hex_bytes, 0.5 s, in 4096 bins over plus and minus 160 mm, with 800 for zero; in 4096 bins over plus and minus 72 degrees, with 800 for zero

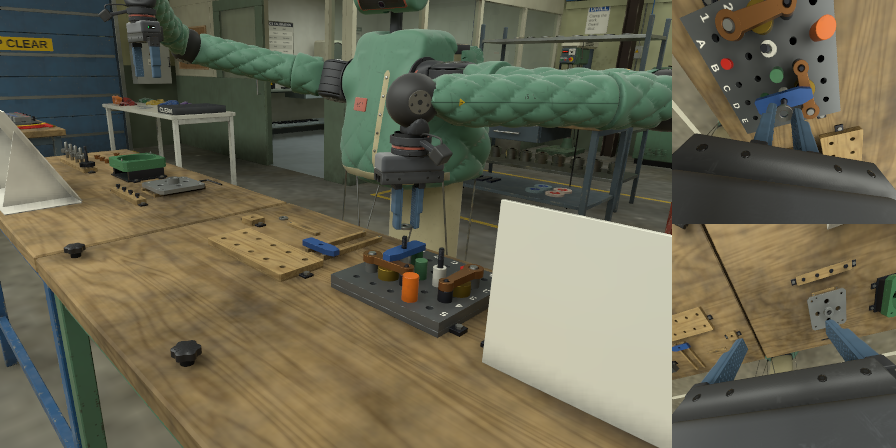R -487 19 1319, 0 100 0, -64 0 77, 110. L 127 260 823, 0 100 0, -97 0 -23, 22. Base. Camera 382, 0 31 95, 100 -1 0

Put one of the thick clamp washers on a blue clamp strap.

80480180380080080000080F7F786F800800800FFF800800800
